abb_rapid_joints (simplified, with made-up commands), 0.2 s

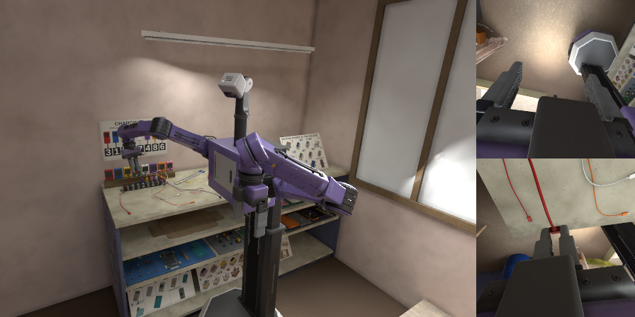R joints 118 -6 -70 92 93 -109 42, 404 -507 201, -10 24 -97, -99 -12 8, 15. L joints 70 105 144 116 36 165 124, 307 464 349, 0 0 -100, 0 -100 0, 94. Torso joints 753. Base. Camera 704 1031 753, -51 -81 -30, -85 52 4
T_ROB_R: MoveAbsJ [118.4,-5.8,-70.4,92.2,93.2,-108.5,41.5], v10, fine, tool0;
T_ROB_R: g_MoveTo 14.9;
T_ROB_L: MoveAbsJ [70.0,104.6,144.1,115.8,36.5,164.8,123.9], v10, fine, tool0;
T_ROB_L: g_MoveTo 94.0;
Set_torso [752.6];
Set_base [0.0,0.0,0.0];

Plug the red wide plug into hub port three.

T_ROB_R: MoveAbsJ [112.1,-10.4,-80.5,97.7,92.8,-94.6,31.3], v300, fine, tool0;
T_ROB_R: g_MoveTo 0.0;
T_ROB_L: MoveAbsJ [70.3,104.7,143.8,115.8,36.6,164.7,124.0], v10, fine, tool0;
